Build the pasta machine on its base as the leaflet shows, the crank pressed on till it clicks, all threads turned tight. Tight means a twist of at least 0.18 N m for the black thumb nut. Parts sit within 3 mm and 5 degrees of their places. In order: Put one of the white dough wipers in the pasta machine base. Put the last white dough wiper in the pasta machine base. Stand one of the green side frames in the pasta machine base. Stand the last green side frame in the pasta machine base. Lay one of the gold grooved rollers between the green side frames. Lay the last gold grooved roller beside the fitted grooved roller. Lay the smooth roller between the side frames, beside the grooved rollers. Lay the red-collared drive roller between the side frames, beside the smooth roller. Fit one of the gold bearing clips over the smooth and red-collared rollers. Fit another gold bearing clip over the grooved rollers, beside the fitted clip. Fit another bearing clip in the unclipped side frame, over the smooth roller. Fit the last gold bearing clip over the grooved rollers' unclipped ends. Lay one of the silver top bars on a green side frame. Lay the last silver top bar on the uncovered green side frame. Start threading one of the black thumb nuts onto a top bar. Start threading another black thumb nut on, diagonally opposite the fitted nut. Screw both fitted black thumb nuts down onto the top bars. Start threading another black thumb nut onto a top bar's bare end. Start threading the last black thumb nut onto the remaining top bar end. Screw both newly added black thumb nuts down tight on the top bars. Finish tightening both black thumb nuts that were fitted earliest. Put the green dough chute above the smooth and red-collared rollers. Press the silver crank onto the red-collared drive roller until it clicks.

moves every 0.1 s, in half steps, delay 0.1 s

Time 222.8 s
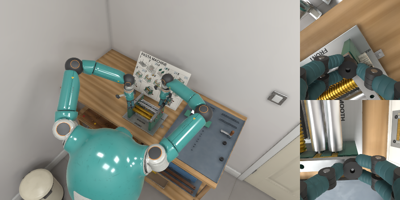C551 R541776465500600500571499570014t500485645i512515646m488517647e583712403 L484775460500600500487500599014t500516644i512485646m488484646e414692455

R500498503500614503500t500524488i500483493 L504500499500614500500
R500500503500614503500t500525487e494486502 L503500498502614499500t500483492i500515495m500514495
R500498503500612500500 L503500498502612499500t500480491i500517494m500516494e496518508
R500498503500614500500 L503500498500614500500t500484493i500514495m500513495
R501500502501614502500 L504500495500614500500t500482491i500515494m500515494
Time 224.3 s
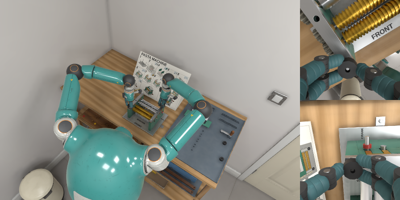C551 R542777466500600500437500422013t500486645i512515646m488517647e580704403 L484775459500600500525500403013t500515644i512484646m488484646e410708461

R499500498500614500500 L498500497500616500500
R499500498501614502500 L499502498499614498500
R499498498501614502500e493480498 L499502498498614501500e498512504
R497500500501614502500 L497500500498614501500
R497500500500606500500 L497502500500606500500
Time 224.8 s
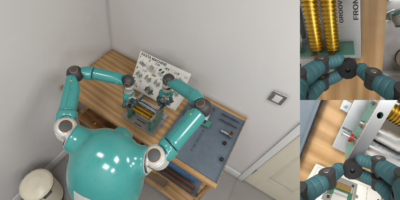C551 R542777465500600500403500526013t500486645i512515646m488517647e578698402 L484775459500600501422500438013t500515644i512485646m488484646e409712462

R498498501500568500500 L499502498500568500500
R498498501500526500500 L500500497498528501500
hold
hold
Rt500519491i500487495m500483493 L500502497500498500500t500483492i500515494m500515494
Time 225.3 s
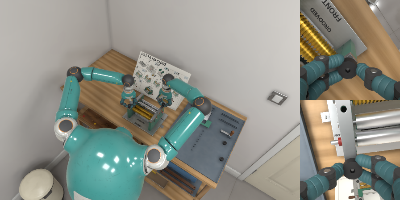C551 R542777465500600500422500562013t500485645i512515646m488517647e577697402 L484775459500600500403500475013t500515644i512485646m488484646e409714463

R500500503500490500500t500506497i500495498m500494498 L500502497500488500500t500494498i500505499m500505499
R500500503500452500500t500499500i500501500m500501500 L500500497498452501500t500501500i500499500m500499500
R501500504502410499500t500498500i500502500m500502500 L501502494498412501500t500502500i500498500m500498500e502484496
R502500503502392499500t500498500i500504500m500504500 L502502496498392501500t500503500i500497500m500497500
R501500504500388500500t500497500i500504500m500505500 L500500497500386500500t500503500i500496500m500497500
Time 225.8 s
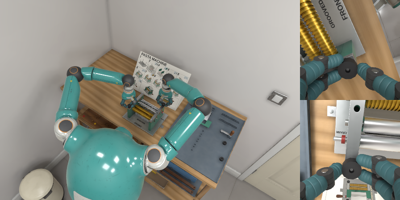C551 R542776465500600501403500523019t500482645i512517646m488518647e578700402 L484775458500600500423500437019t500518645i512483646m488481647e409711462

R500502503499386498500t500495500i500505500m500505500e504514505 L502502499500384500500t500503500i500496500
R500500503500386497500i500505500m500502500 L502500499500386500500m500499499e504482495
R498498501500386497500i500503500 L503500500500388500500t500501500
R498498501500388500500i500500501 L503498500500388500500
R498504501500386500500 L503502500499386498500t500501500e504482495
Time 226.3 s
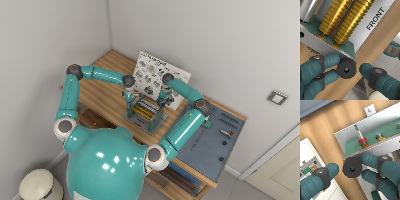C551 R542776466500600500431501428030t500477646i512524646m488523647e579704403 L484775458500600500516500401026t500521645i512479646m488478646e410708461

R498500501500386500500i500499500 L502500503500386500500
R496500501500386497500 L502498503500386500500
R496500501500386497500 L501498502500386500500t500501500
R496500498500386500500e503508500 L501500502500386500500i500499500e505478494
R497500500500388500500 L501500504500386500500t500501500
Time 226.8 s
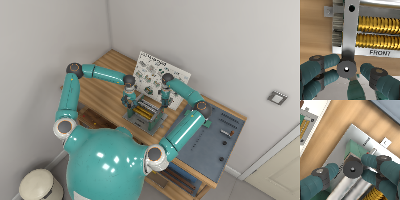C551 R541777466500600500518500402029t500476646i512522646m488523647e580707404 L485775459500600500589500455027t500522645i512479646m488478646e411704460

R499500498502386499500 L501500504500386500500
R498500497502386499500 L500500503500386500500e504478492
R499500496499386498500 L498500501500386500500
R500500497499388498500e501508502 L498500501497388500500
R500500497500388500500 L498498504499388498500
